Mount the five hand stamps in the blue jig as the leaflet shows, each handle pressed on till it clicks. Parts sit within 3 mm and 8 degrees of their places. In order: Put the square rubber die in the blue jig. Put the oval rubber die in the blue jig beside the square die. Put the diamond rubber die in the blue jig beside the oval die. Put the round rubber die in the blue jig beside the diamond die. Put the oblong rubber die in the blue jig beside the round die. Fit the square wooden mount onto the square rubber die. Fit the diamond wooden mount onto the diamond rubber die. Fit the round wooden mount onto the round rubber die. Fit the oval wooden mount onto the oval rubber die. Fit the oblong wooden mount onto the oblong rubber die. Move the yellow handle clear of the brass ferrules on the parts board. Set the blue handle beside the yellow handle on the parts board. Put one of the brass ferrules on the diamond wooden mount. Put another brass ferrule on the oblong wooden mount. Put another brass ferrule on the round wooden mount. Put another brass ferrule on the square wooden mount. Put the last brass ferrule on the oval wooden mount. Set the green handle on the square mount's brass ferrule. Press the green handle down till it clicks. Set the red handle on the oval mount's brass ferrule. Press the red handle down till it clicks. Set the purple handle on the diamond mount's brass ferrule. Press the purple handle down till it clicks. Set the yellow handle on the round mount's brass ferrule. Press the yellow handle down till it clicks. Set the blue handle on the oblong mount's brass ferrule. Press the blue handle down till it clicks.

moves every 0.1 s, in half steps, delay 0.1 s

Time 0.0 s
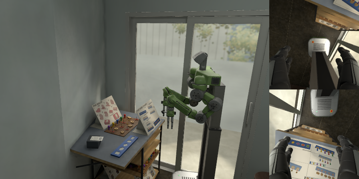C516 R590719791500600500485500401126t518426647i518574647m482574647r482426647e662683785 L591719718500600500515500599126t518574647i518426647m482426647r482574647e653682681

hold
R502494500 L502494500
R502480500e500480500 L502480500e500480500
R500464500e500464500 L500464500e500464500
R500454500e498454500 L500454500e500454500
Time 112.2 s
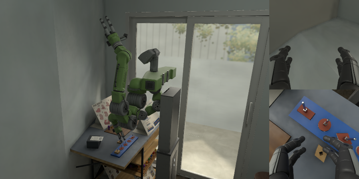C516 R475762722538592508520500402049t518468647i518533647m482533647r482467647e524684699 L457495601453432556508560580126t518574647i518426647m482426647r482574647e481613555

R485504510m500499499
R483502511m500498499
R483498511m500498499
R489484505502502499500m500497500
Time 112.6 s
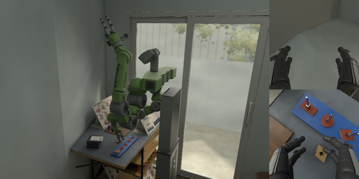C516 R472762724538592507520500402049t518468647i518533647m482533646r482467647e520684700 L457495601453432556508560580126t518574647i518426647m482426647r482574647e481613555

R499468498500506500500m500498501
R506468486500516500500m500500501
R509478478500528500500m500501501
R509488473500534500500
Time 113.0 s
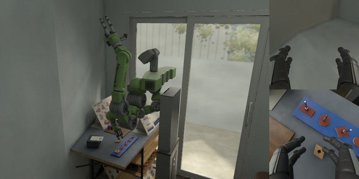C516 R471757722539592505512500401049t518468647i518533647m482531647r482467647e519681701 L457495602453432556508560580126t518574647i518426647m482426647r482574647e481613555

R507492474500534500500m500501500
R505494475500534500500
R504494478498530501500
R504498487497518499500
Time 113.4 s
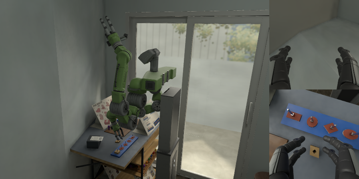C516 R472755716538592496487501401049t518468647i518533647m482532647r482467647e520679700 L457495601453432556508560580126t518574647i518426647m482426647r482574647e481613555

hold
R503498501500502500500
hold
hold
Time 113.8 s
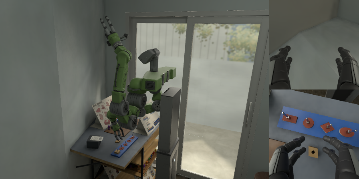C516 R472755715538592493482500402049t518468647i518533647m482532647r482467647e520678700 L457495601453432556508560580126t518574647i518426647m482426647r482574647e481613555

R485500510i500499500r500501500
R471500517
R476500514
hold
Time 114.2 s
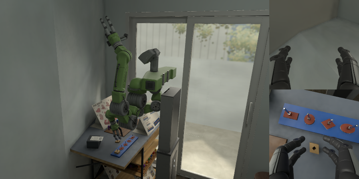C516 R468755717539592493482500402048t518468647i518532647m482532647r482468647e516677702 L457495601453432556508560580126t518574647i518426647m482426647r482574647e481613555

hold
hold
hold
hold
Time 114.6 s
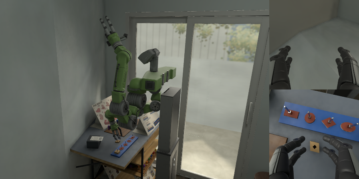C516 R467755717538592493482500402048t518468647i518532647m482532647r482468647e515677702 L457495601453432556508560580126t518574647i518426647m482426647r482574647e481613555

R502518499
R500534500500498500500
R500540500
R502536499
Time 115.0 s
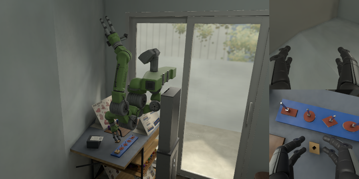C516 R467760717539592493482500402048t518468647i518532647m482532647r482468647e514679702 L457495601453432556508560580126t518574647i518426647m482426647r482574647e481613555

R504522500
hold
R503500501
hold
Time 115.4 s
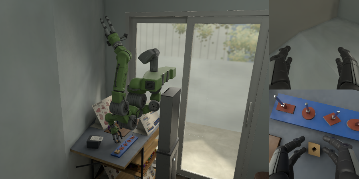C516 R468764717539592493483500402048t518468647i518532647m482532647r482468647e514680702 L457495601453432556508560580126t518574647i518426647m482426647r482574647e481613555

Rm500490500r500509500
Rm500491502r500509502
Rm500491501r500510501
Rm500489500r500511500
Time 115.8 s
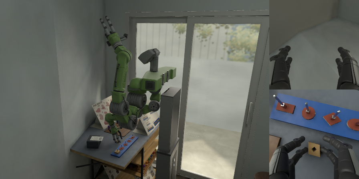C516 R467764717539592493483500402048t518468647i518532647m482525648r482475648e514680702 L457495601453432556508560580126t518574647i518426647m482426647r482574647e481613555

Rm500488499r500513499
Rm500487499r500513498
Rm500486498
hold
hold
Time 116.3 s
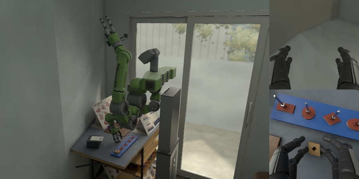C516 R467764717538592493483500402048t518468647i518532647m482523650r482477650e514680702 L457495601453432556508560580126t518574647i518426647m482426647r482574647e481613555

hold
R506476499500496500500
R513450494500488500500
R523438484500472500500
R537438475500454500500e549498473
